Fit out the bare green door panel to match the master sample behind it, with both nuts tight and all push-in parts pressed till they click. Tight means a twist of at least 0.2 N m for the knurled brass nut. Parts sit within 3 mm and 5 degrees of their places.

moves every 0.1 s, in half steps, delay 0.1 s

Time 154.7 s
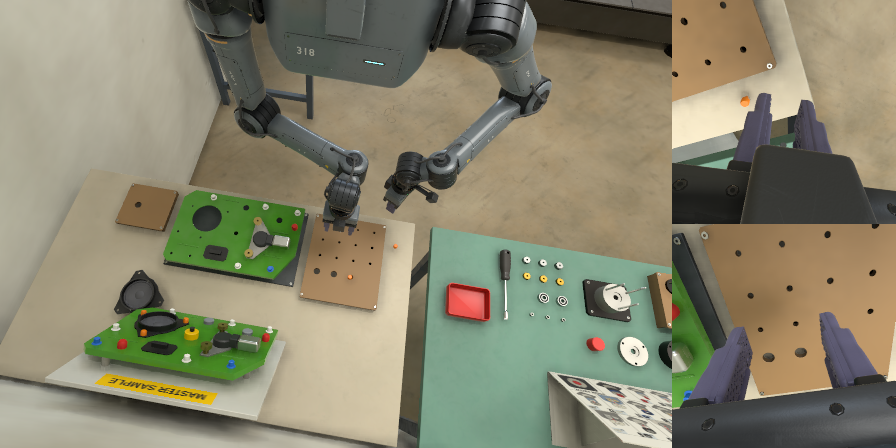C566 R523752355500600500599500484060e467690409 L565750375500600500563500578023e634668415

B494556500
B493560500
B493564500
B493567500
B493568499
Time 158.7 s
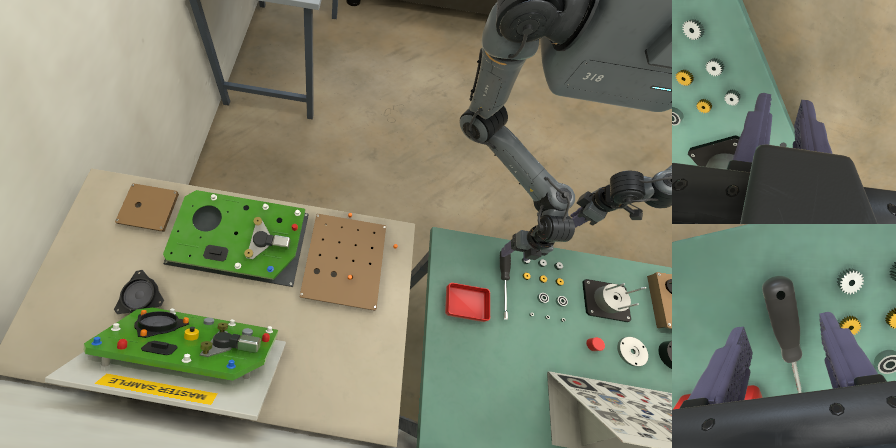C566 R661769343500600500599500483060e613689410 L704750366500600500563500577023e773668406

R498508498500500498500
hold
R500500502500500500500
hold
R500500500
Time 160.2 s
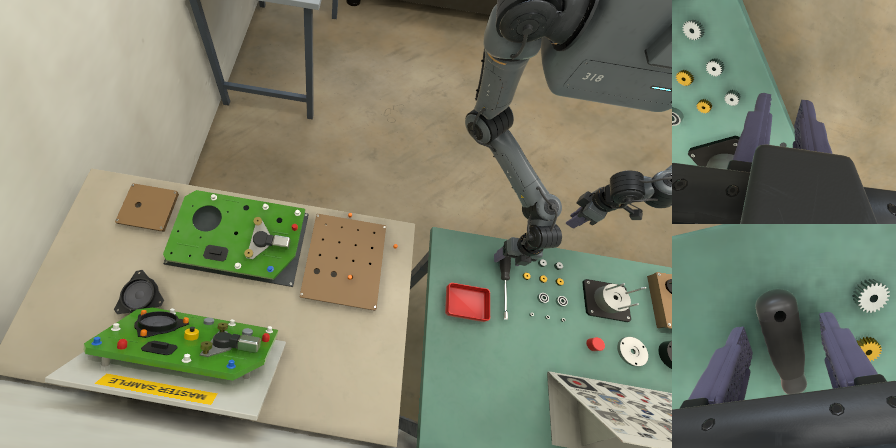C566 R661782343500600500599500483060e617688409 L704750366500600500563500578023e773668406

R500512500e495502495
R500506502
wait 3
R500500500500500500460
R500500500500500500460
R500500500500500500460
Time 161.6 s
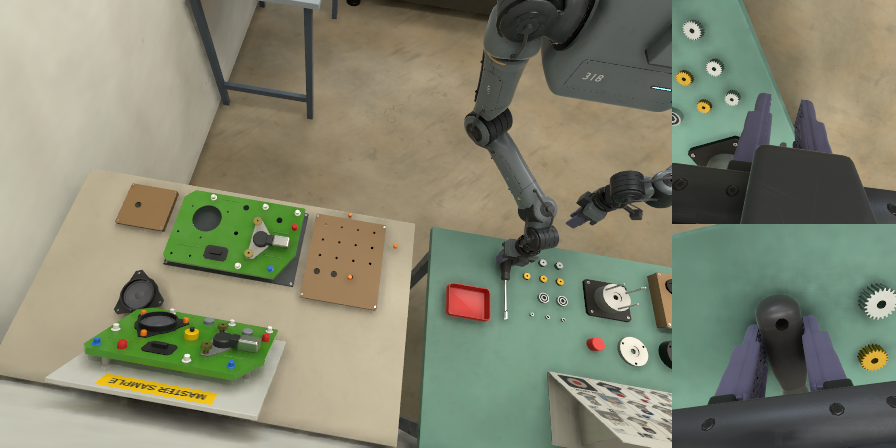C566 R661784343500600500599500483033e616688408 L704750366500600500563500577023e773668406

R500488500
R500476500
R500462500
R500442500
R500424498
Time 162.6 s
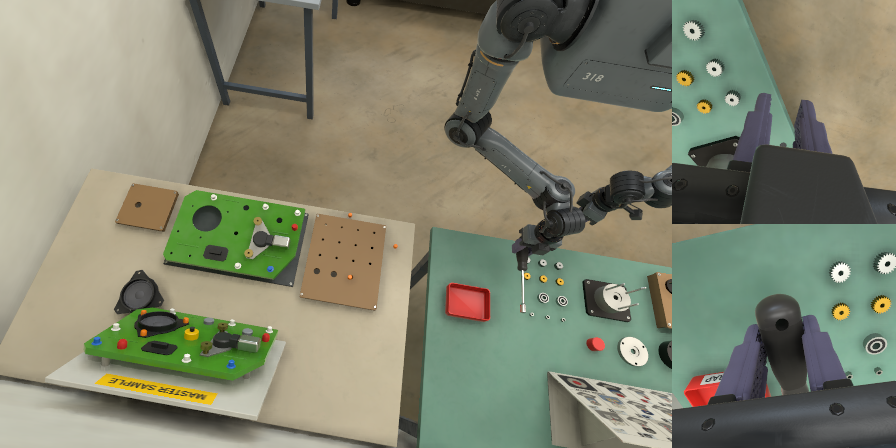C566 R661757343500600500599500483033e603690407 L704750366500600500563500578023e773668406

hold
hold
R498500498
R498498498 L500498500
R500490498 L498482500
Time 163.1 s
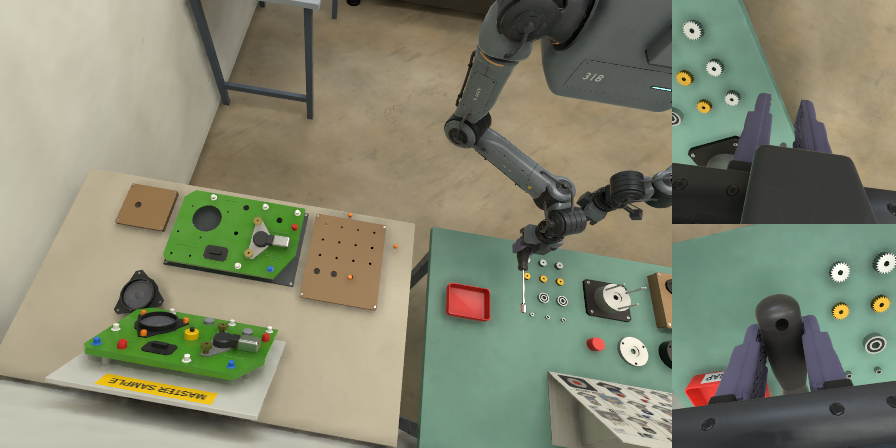C566 R661757343500600500599500483033e603690407 L704750366500600500563500577023e773668406

R500480500 L498466500
R498480500 L498464500
R500488500 L498470498500500500500
R500492500 L500474498e367520595
R500492500 L502476502e362500591
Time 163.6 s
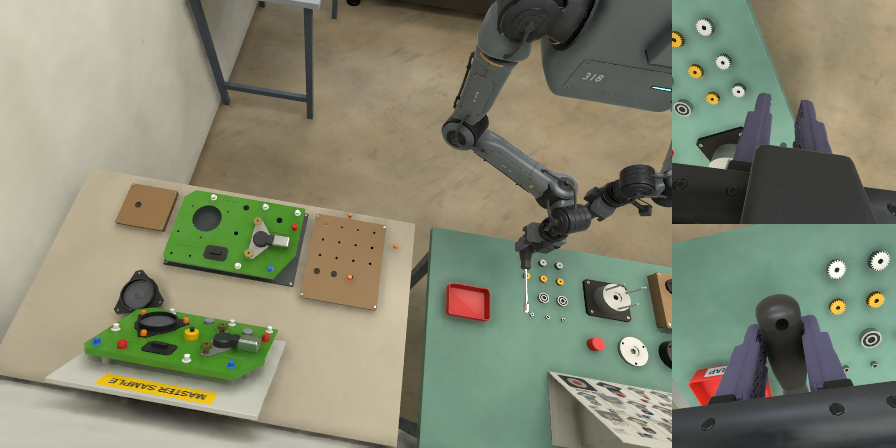C566 R661753343500600500599500483033e601690405 L703741365499600500563501577023e748674426

R500492500 L503474505e367490576
L502472502e388484556
L502476500e425484537
Le470492516
L500496498
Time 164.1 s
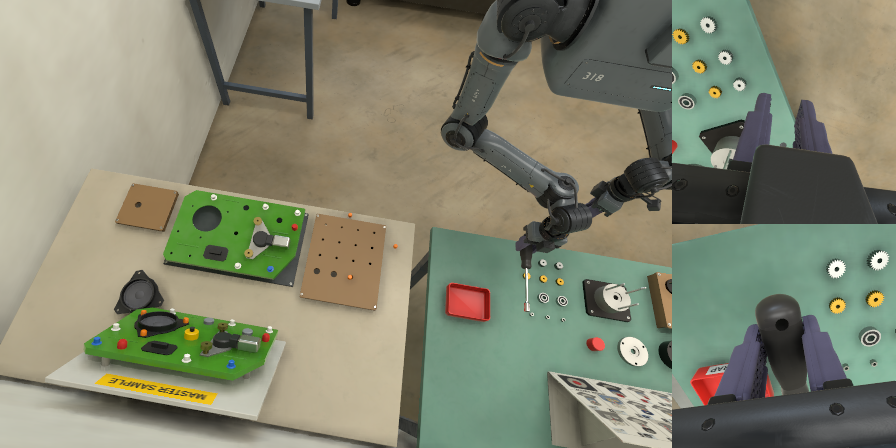C566 R661752343500600500599500483033e600690404 L704736366499600500563500577023e722671440

L500498498
hold
hold
R500500500 B501498500
B503492500
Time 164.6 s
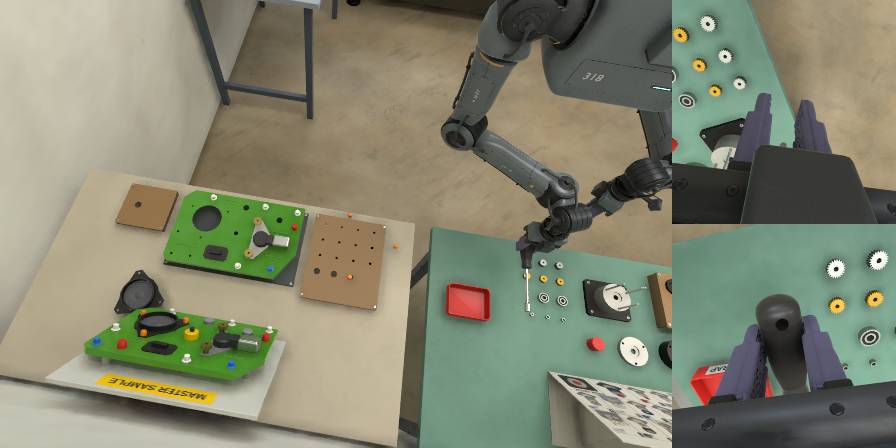C566 R661752343500600500599500483033e600690404 L704735366500600500563500577023e722671440

B506484500
B509475500
B513467500
B516459500
B518453500
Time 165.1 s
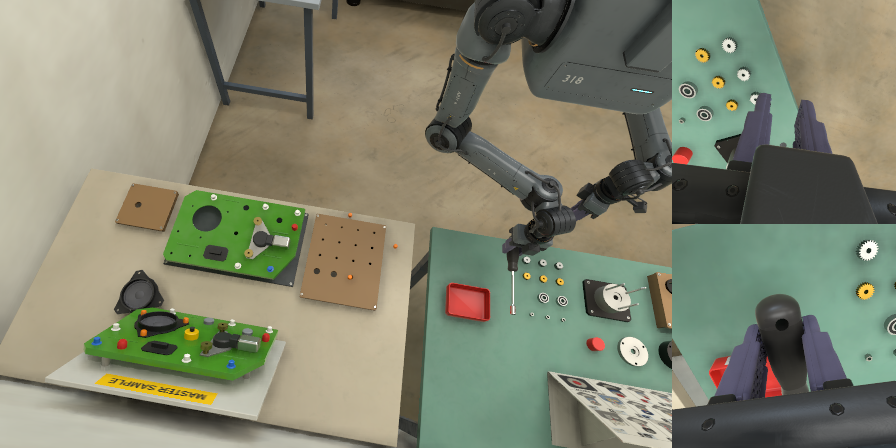C566 R645752340500600500599500483033e584690401 L688735362500600500563500577023e706671437

B520448500
B522443500
B523440500
B523438500
B524437500
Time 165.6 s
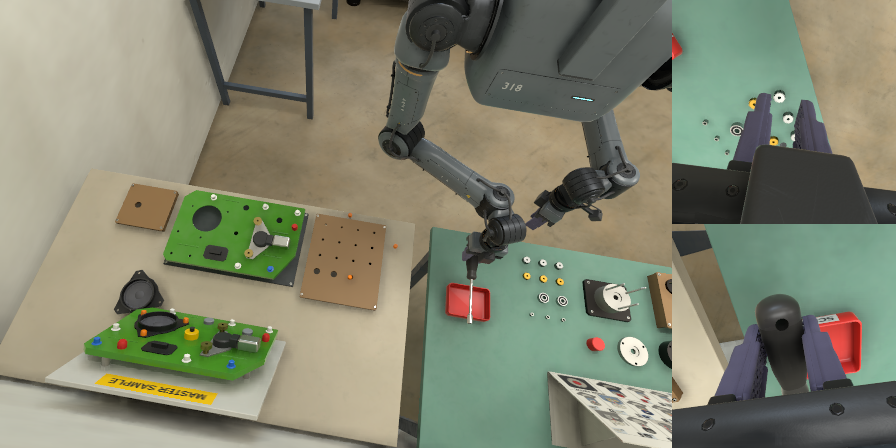C566 R615752334500600500599500483033e558690396 L658735356500600500563500577023e680671432

B524437500
B523439500
B522443500
B520447500
B518453500
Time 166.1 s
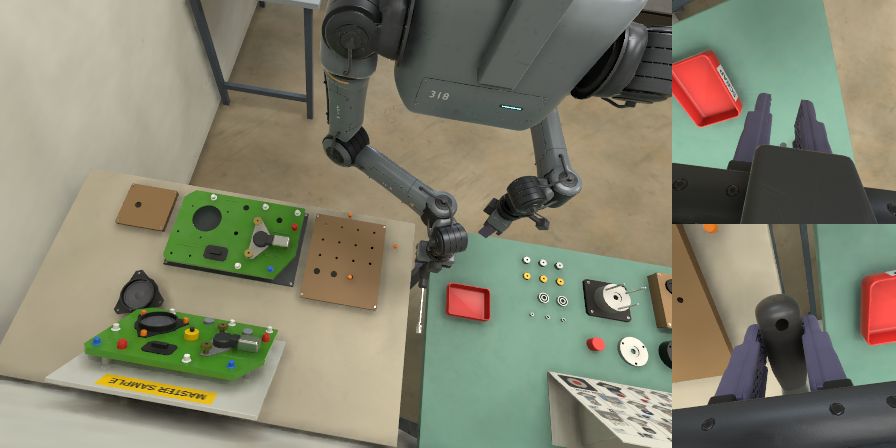C566 R579752327500600500599500483033e522690389 L622736350500600500563500577023e644671425

B516459500
B513466500
B510473500
L502500500 B507481500
B504490500
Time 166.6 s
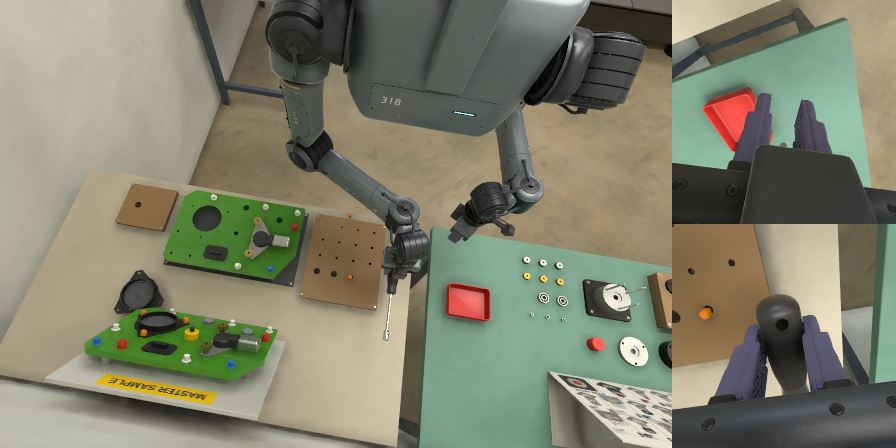C566 R558752323500600500599500483033e497690384 L600736345500600500563500577023e619671420

hold
hold
hold
hold
hold
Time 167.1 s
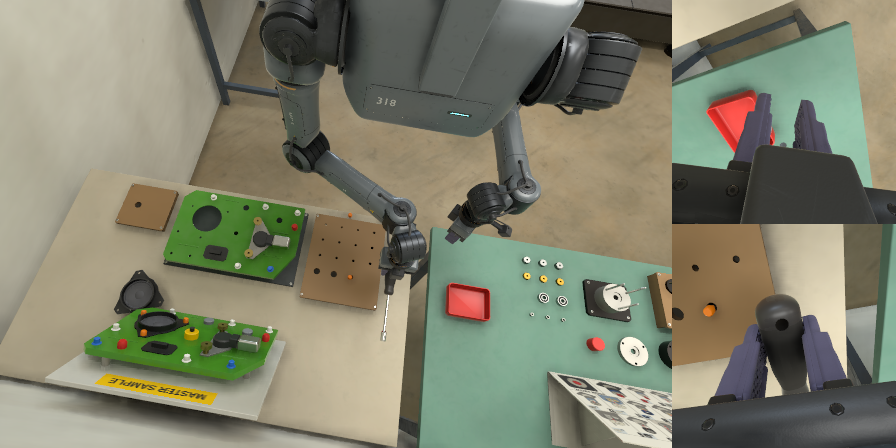C566 R557752323500600500599500483033e496690384 L600736345500600500563500577023e618671420

hold
R477494522500496500500 L521518496e561502491
R452488545500494500500 L545538491e638496474
R440494559500494500500 L557548492e672480461
R436504560500492500500 L559552490e659468454
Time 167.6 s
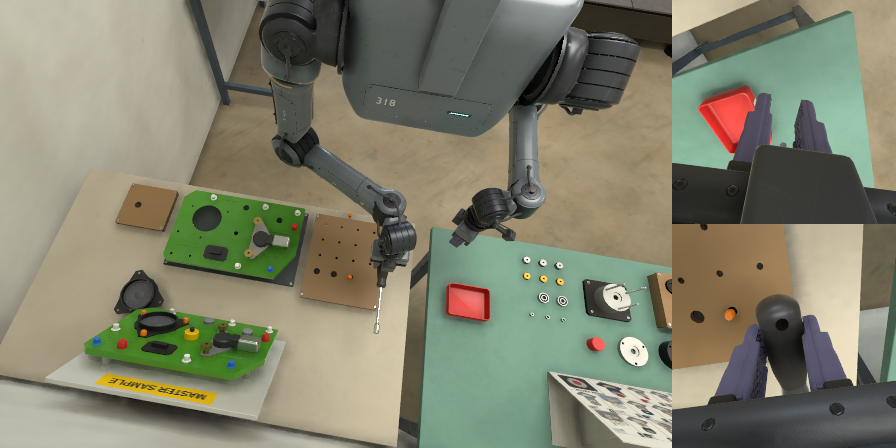C566 R549750331500600500599500487033e486690391 L608743344500600500563500578023e642669415

R431508563500492500500 L553546491
R426508568500492502500 L540534492
R424510570500492502500 L524520495
R424510570498492500500
R426510570498492500500
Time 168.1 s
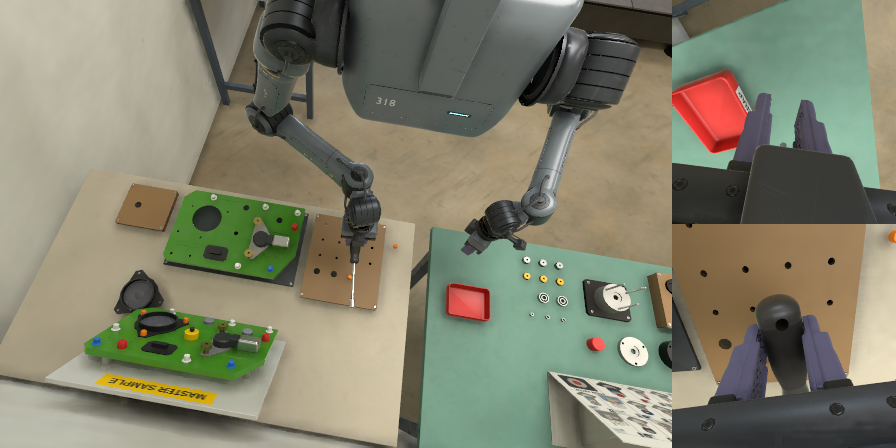C566 R528753349501600500600499495033e471683413 L617751342500600500563500577023e658664409

R426510570500490502500
R426510568500490502500
R426510568500492500500
R426510570500492500500
R424510570498492502500
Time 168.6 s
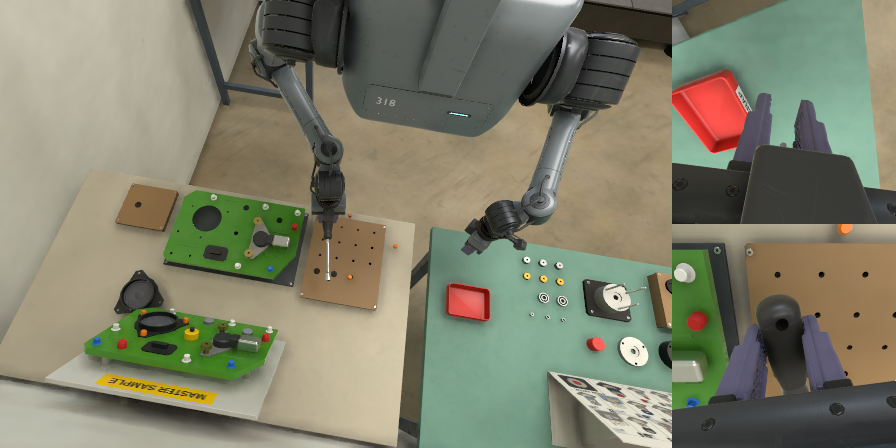C566 R510755367501600501600499503033e474669439 L617750342500600500563500577023e659664409

R422508569498492502500
R421508571500492502500 L500500500
R423508572500492500500
R425508572500492500500
R429508567500492500500e557470520
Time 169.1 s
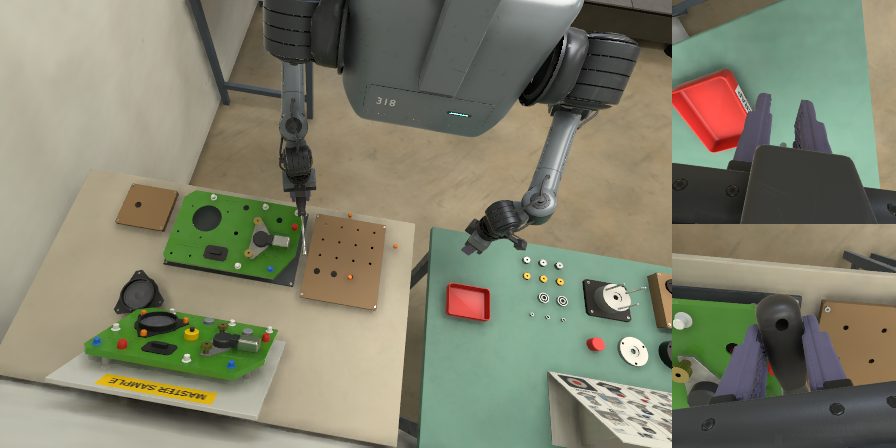C566 R486758389500600500599500512033e486647460 L617750342500600500563500577023e659664409

R432508561500492500500e603490506
R437510564500492500500e582498497
R428508569500492502500e533496499
R424506570500492502500e502496502
R426508570500492500500e487498501
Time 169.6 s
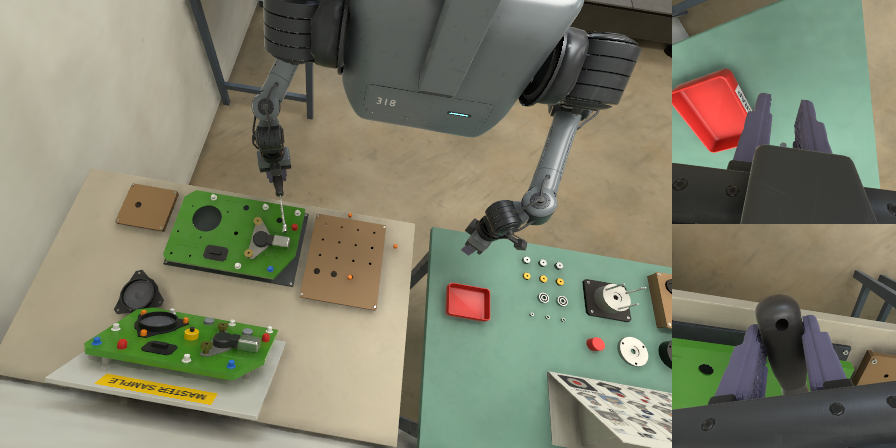C566 R469760405500600500598500519033e502646461 L617751342500600500563500577023e659664409

R426510570500492500500e495510495
R424508570500492500500e507524485
R426508570500492500500e508534479
R426510568500492500500e499538475
R426516568500490500500e487542473
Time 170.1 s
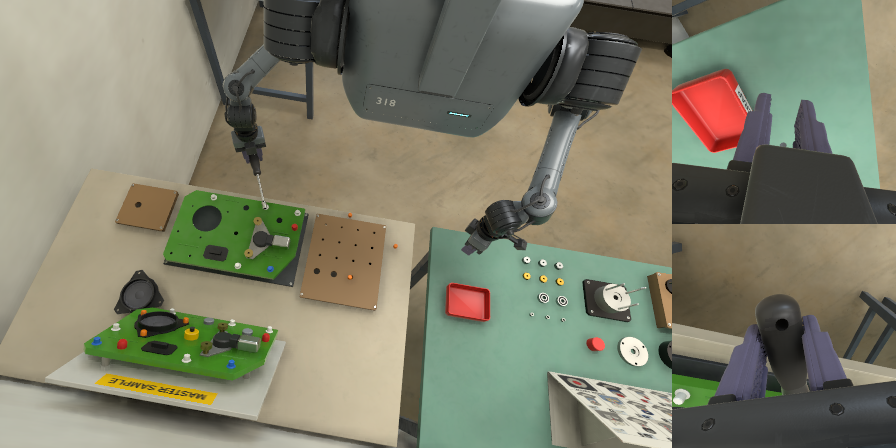C566 R448763425500600499596500528033e502650459 L617750342500600500563500577023e659664409

R429528565500490500500e463532480
R444546553500492500500
R464566533500494502500
R483568515
R495552503
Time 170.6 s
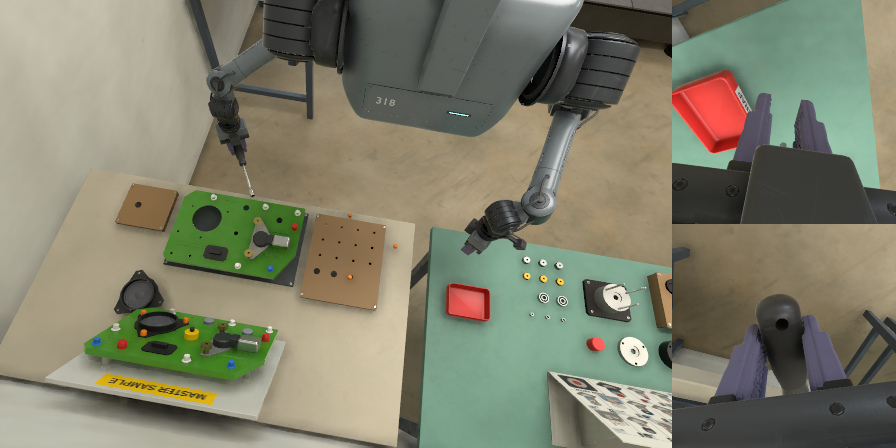C566 R433777439500600499594500535033e490660451 L617750342500600500563500577023e659664409

R492530488
R478510459
R467502434
R462504427
R471506443e475524472
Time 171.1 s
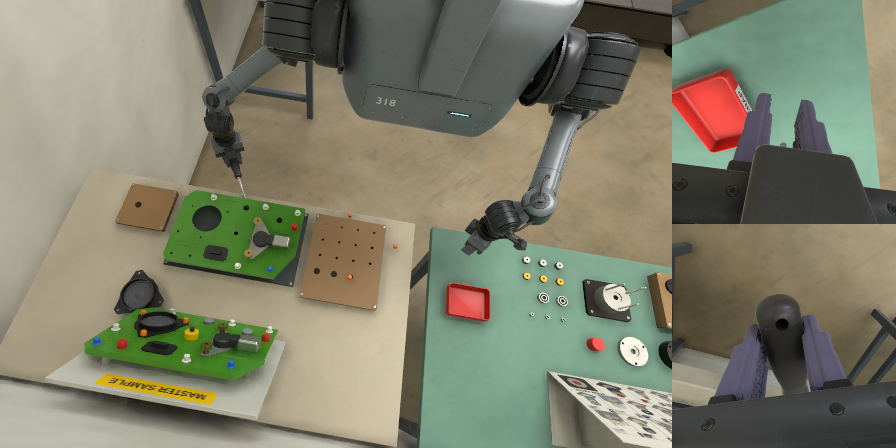C566 R426781427500600499594500535033e483665446 L617750342500600500563500577023e659664409

R485502472500498500500
R497500493
hold
hold
R491500496
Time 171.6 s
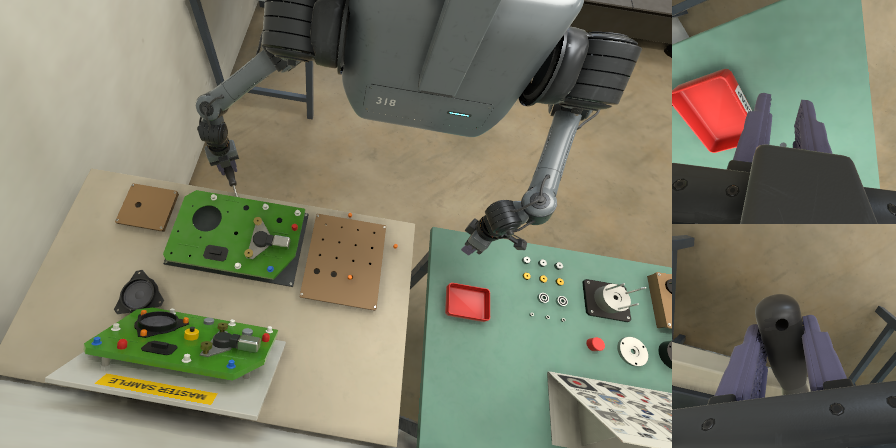C566 R424782423500600500594500535033e482667444 L617750342500600500563500577023e659664409

R479500492
R473498490
R473498490
R475500491
R475500491500502498500
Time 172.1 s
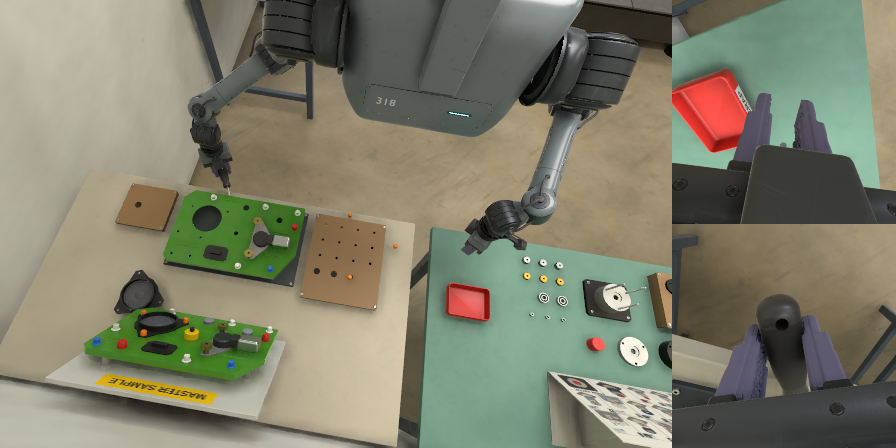C566 R418782420500600499593500535033e476668441 L617750342500600500563500577023e659664409

R477498491
R477498491498504500500
R477500493
R477500493500502500500
R477498491500502500500
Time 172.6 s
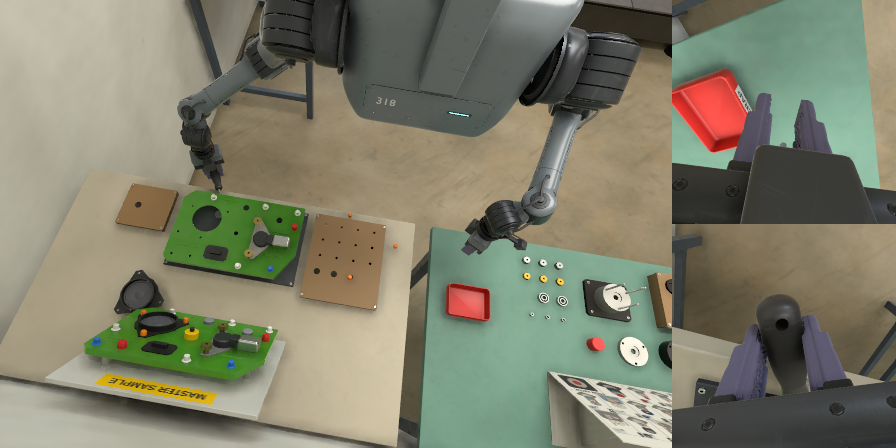C566 R412782419500600499594500533033e472669438 L617750342500600500563500577023e659664409

R479498492500504500500
R479500493
R481500494
R506498501
R534498515500498500500
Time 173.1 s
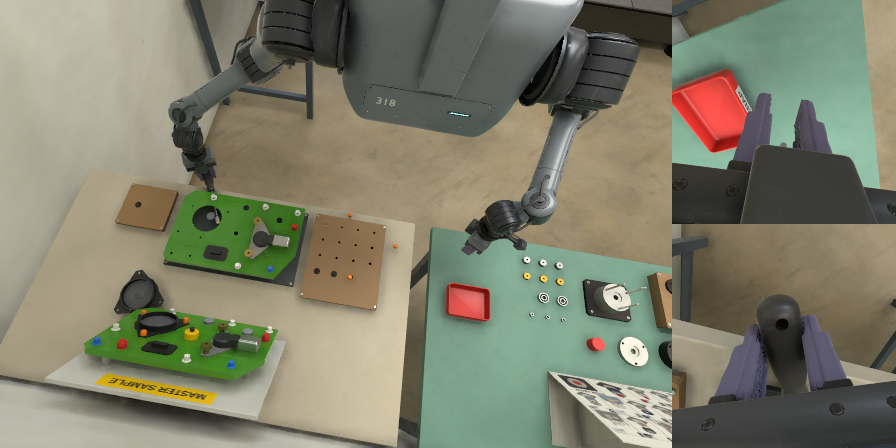C566 R408782417500600500595500531033e467669436 L617751342500600500563500577023e659664409

R536502542
R522500562498498500500e522488523
R512498570
R515500573
R516498571
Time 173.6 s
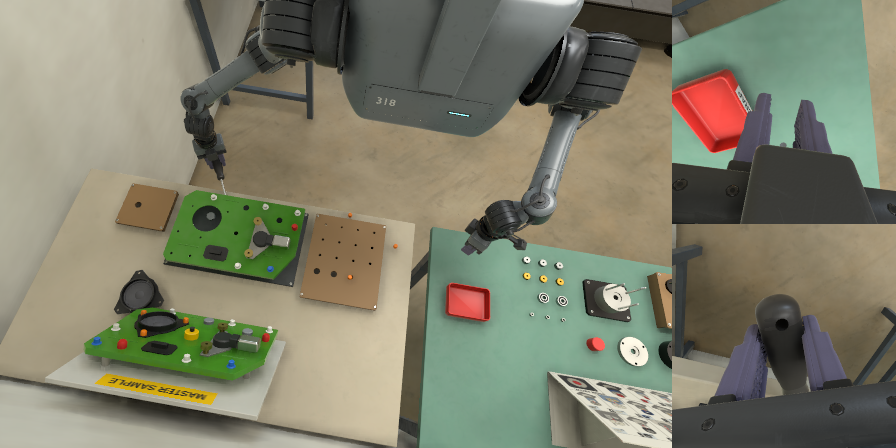C566 R414782431501600499595500533033e472667441 L617750342500600500563500577023e659664409

R515490566
R508466540
R500440508
R494430472500494500500
R487436444500488500500e509488514
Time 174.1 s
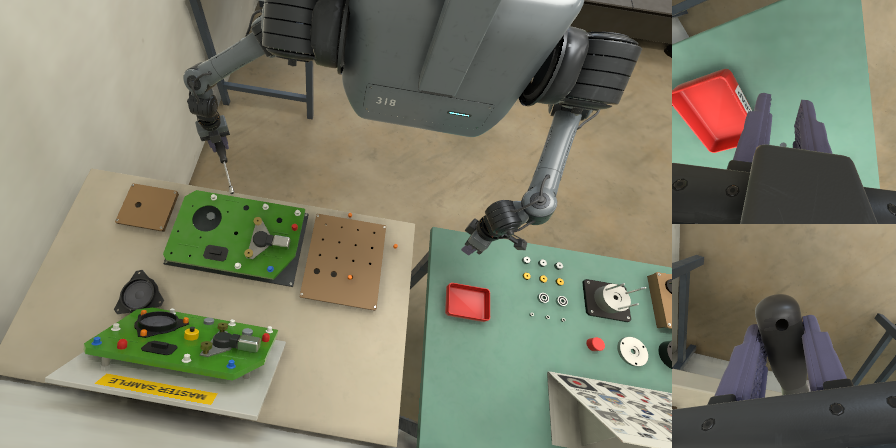C566 R416771440500600500594500534033e477659450 L617751342500600500563500577023e659664409

R484454423500486500500e493502496
R480472410498486500500e477510485
R478482403498486500500e468516477
R478484403500486500500e463520472
R478486403500486498500e460518467
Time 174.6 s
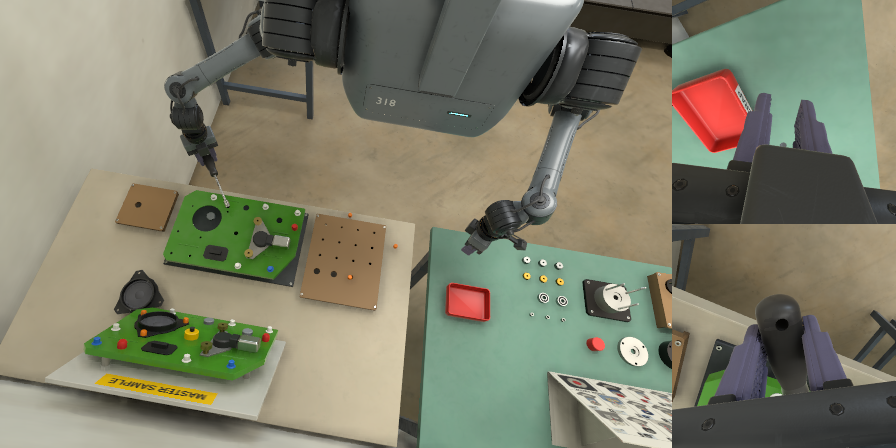C566 R411762415500600500588500547033e472662446 L617750342500600500563500577023e659664409

R478486403500486498500e455518462
R478486403498486500500e455518460
R478486403498486500500e456518456
R480486404500486500500
R478486403500486500500
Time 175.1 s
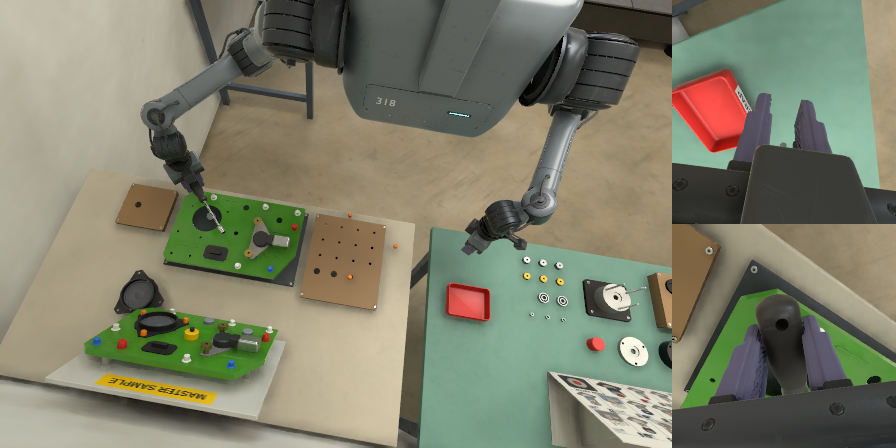C566 R405759391500600500582500557033e462666437 L617750342500600500563500577023e659664409

R479486408498486500500
R481486416498488500500
R485490435500490498500
R491492455500494498500
R494496478e496506481
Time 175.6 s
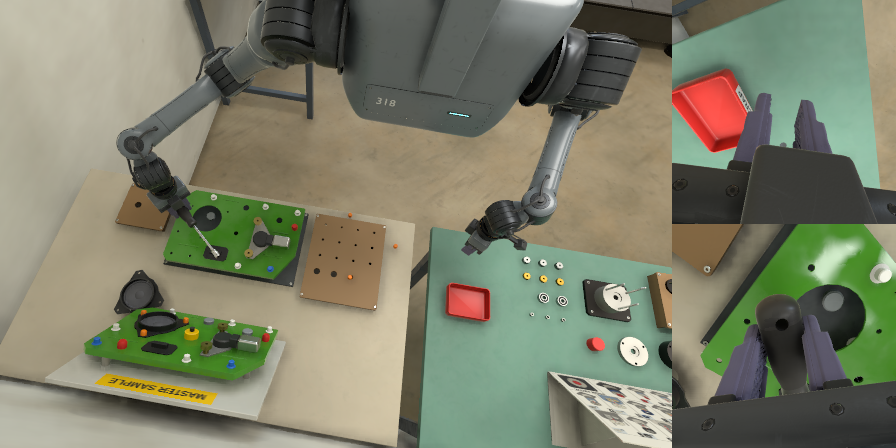C566 R400756369500600500575500566033e450668423 L617750342500600500563500577023e659664409

hold
hold
R500498500
hold
R503500503
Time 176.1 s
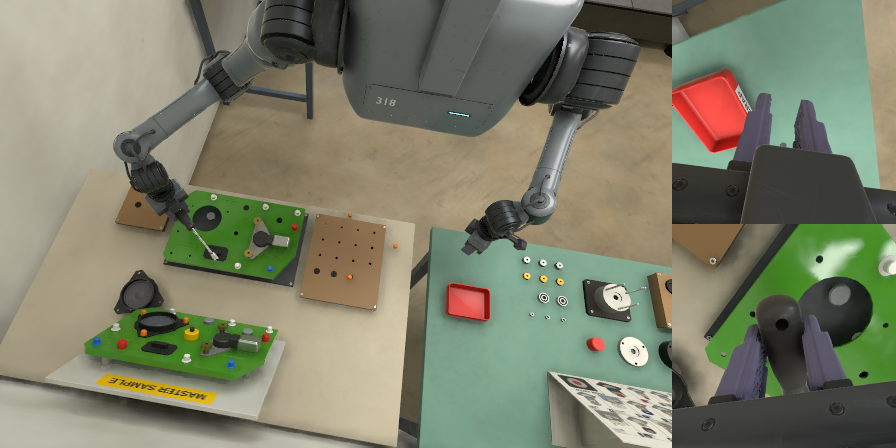C566 R400755367500600500575500567033e449669420 L617750342500600500563500577023e659664409

R521496525500508500500e509486537
R542492552500516500500e516470569
R558498572498520500500e536470581
R567508578498524500500
R569512580500526500500
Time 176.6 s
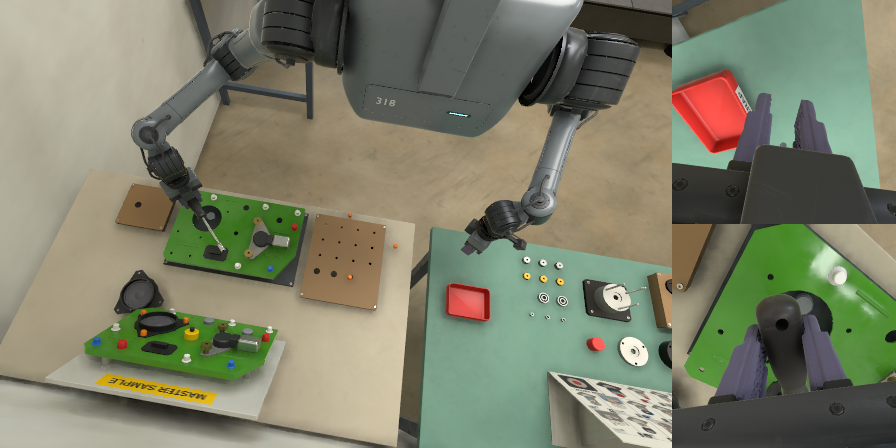C566 R412755382500600500584500554033e458664437 L617751342500600500563500577023e658664409

R569512580500524498500e590494556
R567512582498524500500e598494549
R569514580498526500500e598484547
R570512582500524500500e593478542
R569512580500524500500
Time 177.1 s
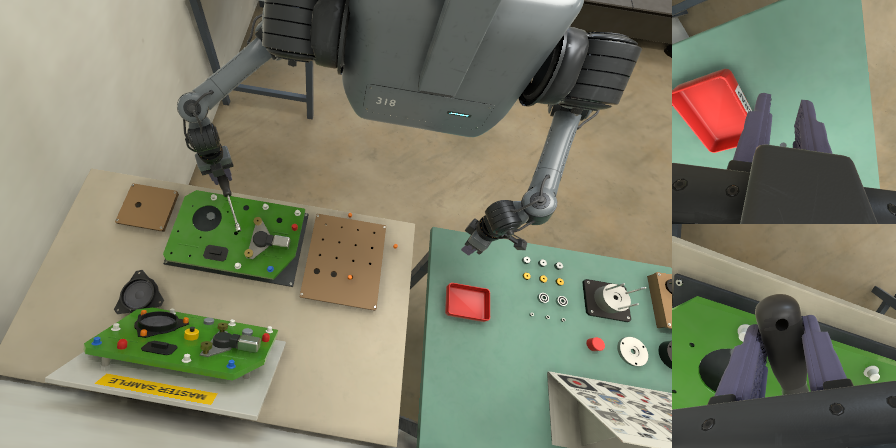C566 R429758402500600499594500534033e478662448 L617750342500600500563500577023e659664409

R569512580500526500500e602480522
R568512582500526500500e612490503
R571514580498524500500e607488496
R569514580500524500500e590480499
R565522579500526500500
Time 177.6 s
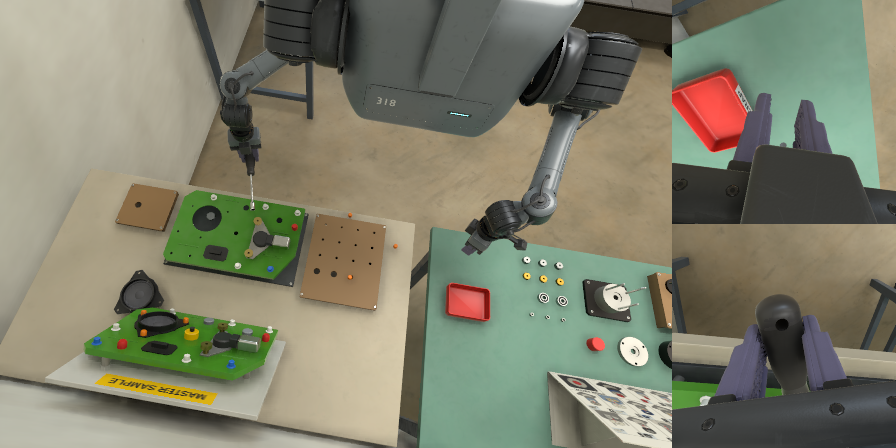C566 R449762425500600499599500511033e507657453 L617750342500600500563500577023e659664409

R562534573500524500500
R548556555500522500500
R530574533500518500500
R513566515500510500500
R500544500
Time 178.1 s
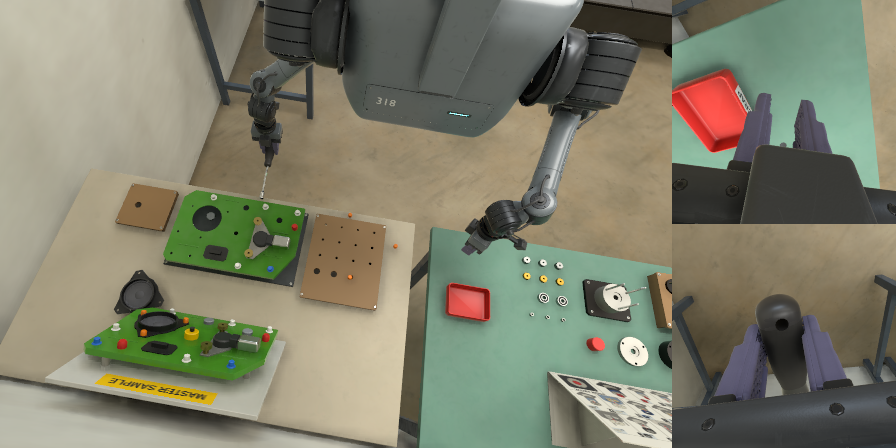C566 R461777440500600500600499490033e518656451 L617750342500600500563500577023e659664409

R485522476
R472506451
R465500442
R465502442e482526480
R465504442
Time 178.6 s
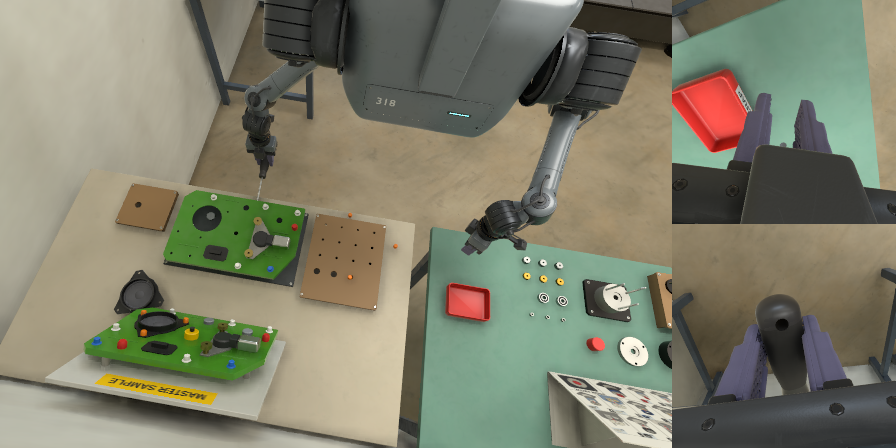C566 R454781429500600500600500490033e512663446 L617750342500600500563500577023e659664409

R465504442
R465502443
R465500443498500502500
R465500442
R468498446
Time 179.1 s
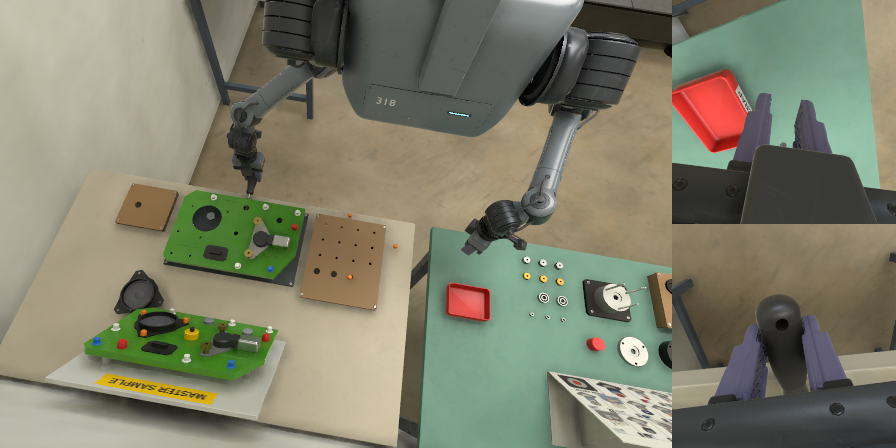C566 R446782414500600499599500490033e506669441 L617750342500600500563500577023e659664409

R480498467
hold
hold
hold
R488500498
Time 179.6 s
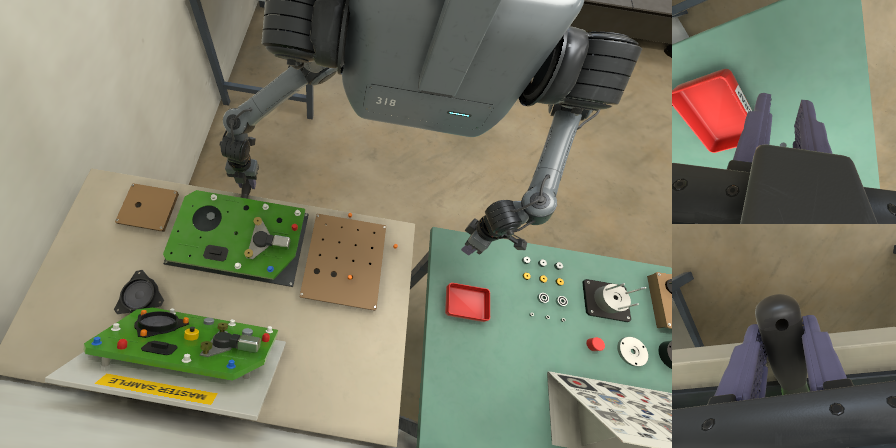C566 R442782408500600499600500490033e502672439 L617750342500600500563500577023e659664409

R476500497
R470498496
R472498498
R476500499500502500500
R474500497
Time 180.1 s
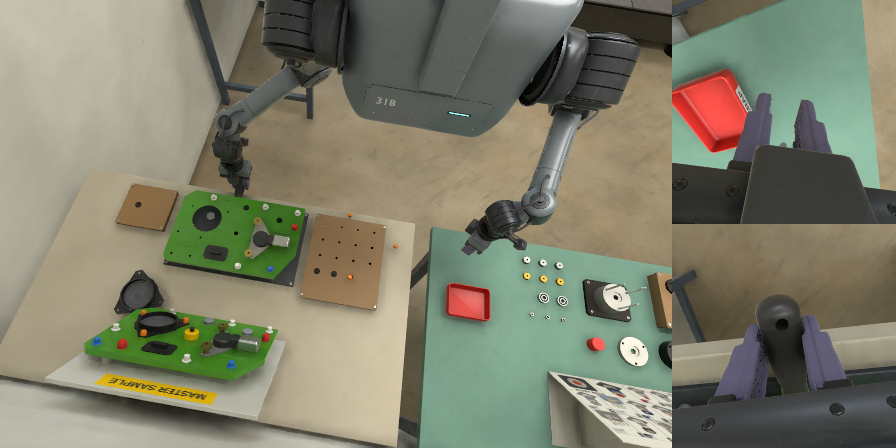C566 R436782408500600499599500490033e498673437 L617750342500600500563500577023e659664409

R477500495500502500500e484510486
R476498497500504500500
R476498497
R476500499500502500500
R476500499
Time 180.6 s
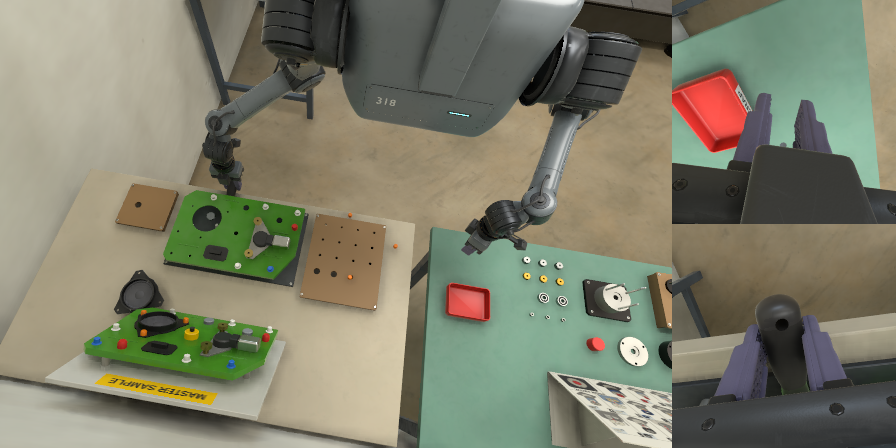C566 R429782407500600500599500487033e492675434 L617750342500600500563500577023e659664409

R478498497498502500500
R498498498
R520500502500498500500
R532500505
R527500508500498502500
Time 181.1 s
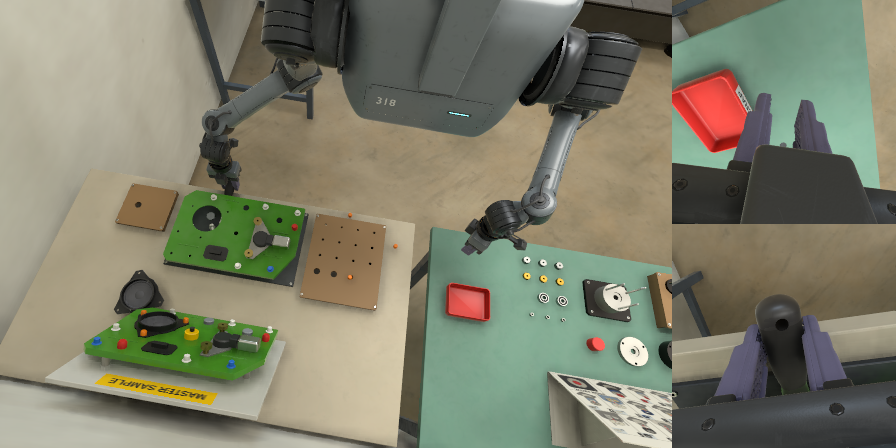C566 R430782407500600500599500487033e493675435 L617750342500600500563500577023e659664409

R520500529
R515500554
R510498568
R510498568
R511498566e508486518
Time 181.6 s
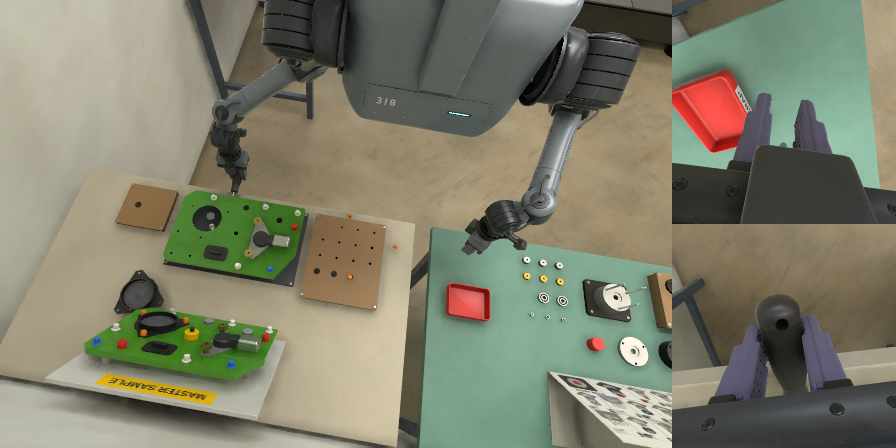C566 R434782421499600499599501488033e496670441 L617750342500600500563500577023e659664409

R510500568e507486516
R510500568e504484519
R511498566500500500500e502484519
R511498566
R511492562
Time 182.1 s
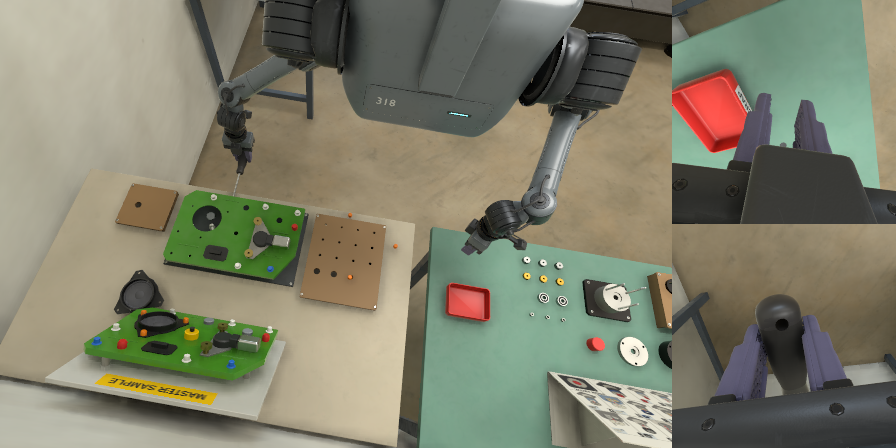C566 R437782439500600499599500488033e497666446 L617750342500600500563500577023e659664409

R506464538500498500500
R503436507500496500500
R500428473500484500500
R499436449498470500500
R501452427498464498500e503492507
